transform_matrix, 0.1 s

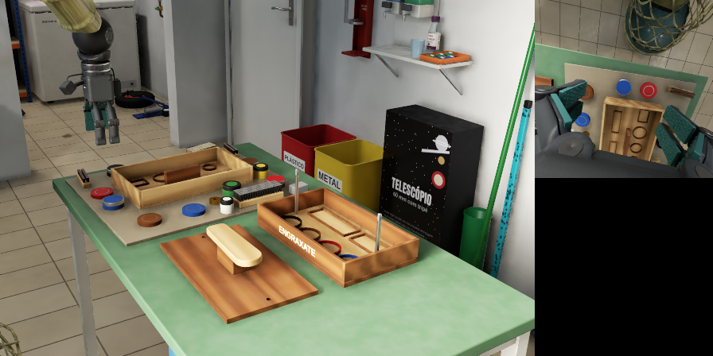R 505 -133 188, -1 -1 -100, -2 100 -1, 112. Camera 291 -1533 633, 38 85 -37, 91 -41 0
matrix: -1.000 -0.015 -0.012 0.505 -0.015 1.000 -0.011 -0.133 0.012 -0.011 -1.000 0.188; gripper: 0.112

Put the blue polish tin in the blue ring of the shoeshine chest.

matrix: -1.000 -0.015 -0.012 0.505 -0.015 1.000 -0.011 -0.133 0.012 -0.011 -1.000 0.177
